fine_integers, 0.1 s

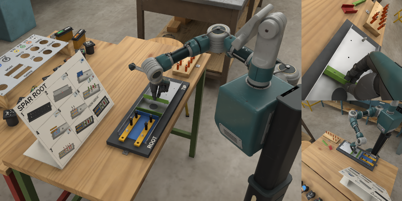R 506 79 56, -7 13 -99, 49 -86 -15, 0, tips 15 38 124, 24 51 126, 7 52 125, -10 42 58, -22 41 52. Base. Camera -437 768 1013, 63 -44 -64, -58 -82 0
50552,7941,5568,-28960,-7606,434,0,1511,3816,12432,2353,5094,12554,680,5161,12513,-1038,4152,5763,-2169,4120,5230,0,0,0

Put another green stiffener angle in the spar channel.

50530,7894,4863,-28968,-7604,427,30,1613,4549,12140,2246,4692,12407,633,4800,12340,-1056,4169,5753,-2112,4078,5246,-4,5,-3
